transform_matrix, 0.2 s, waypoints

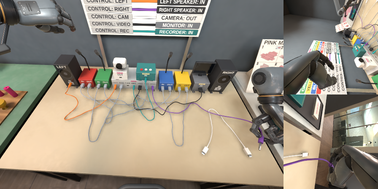R 299 -426 141, -44 45 -77, -71 -70 0, 0, tips 16 36 107, 25 60 109, 6 45 63, -14 43 56. L 591 264 406, 75 -5 -66, -19 94 -28, 11, tips 16 -27 124, 25 -65 125, 6 -44 75, -13 -40 66. Base. Head 0 50. Camera 127 0 601, 64 0 -77, 0 -100 0
right matrix: 0.545 -0.713 -0.441 0.299 -0.550 -0.701 0.453 -0.426 -0.632 -0.004 -0.775 0.141; gripper: 0.000; thumb: 0.016 0.036 0.107; index: 0.025 0.060 0.109; middle: 0.006 0.045 0.063; ring: -0.014 0.043 0.056
left matrix: -0.638 -0.189 0.747 0.591 -0.333 0.942 -0.046 0.264 -0.695 -0.278 -0.663 0.406; gripper: 0.011; thumb: 0.016 -0.027 0.124; index: 0.025 -0.065 0.125; middle: 0.006 -0.044 0.075; ring: -0.013 -0.040 0.066
base: 0.000 0.000 0.000
head: -0.001 0.874

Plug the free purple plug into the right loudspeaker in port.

right matrix: 0.297 -0.942 -0.158 0.340 -0.736 -0.331 0.590 -0.430 -0.608 -0.059 -0.792 0.152; gripper: 0.001; thumb: 0.019 0.043 0.103; index: 0.024 0.051 0.103; middle: 0.006 0.046 0.063; ring: -0.014 0.043 0.057
left matrix: -0.638 -0.190 0.747 0.591 -0.336 0.940 -0.049 0.264 -0.693 -0.282 -0.664 0.406; gripper: 0.010; thumb: 0.017 -0.027 0.124; middle: 0.006 -0.043 0.074
